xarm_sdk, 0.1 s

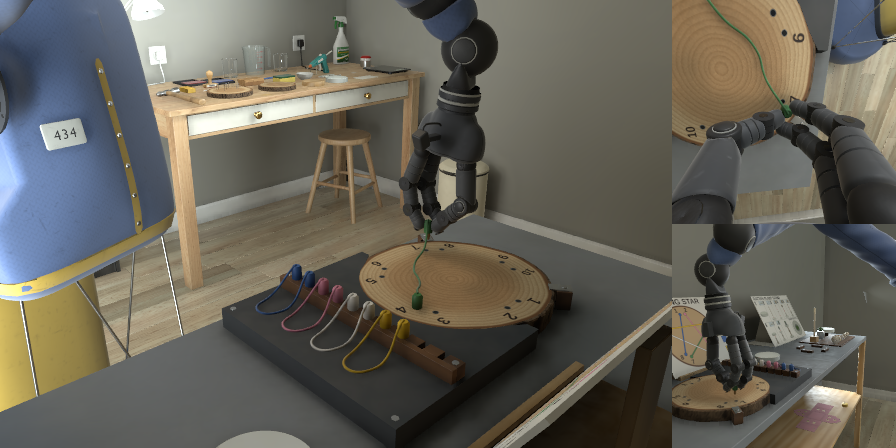R 700 168 52, -13 0 -99, -92 38 12, 0, tips 0 -10 175, 15 16 178, -15 -1 175. Camera 958 -666 397, -43 82 -38, 89 46 -1
arm.set_servo_cartesian([699.8, 167.9, 51.7, 173.0, -3.0, -112.1])
arm.set_gripper_position(0)
arm.move_thumb(0.0, -10.1, 174.8)
arm.move_index(15.2, 15.9, 178.1)
arm.move_middle(-15.2, -0.8, 174.7)

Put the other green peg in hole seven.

arm.set_servo_cartesian([699.8, 164.6, 40.3, 172.1, -2.9, -112.1])
arm.move_thumb(0.0, 11.2, 163.0)
arm.move_index(15.2, -5.7, 168.9)
arm.move_middle(-15.2, -11.7, 168.7)
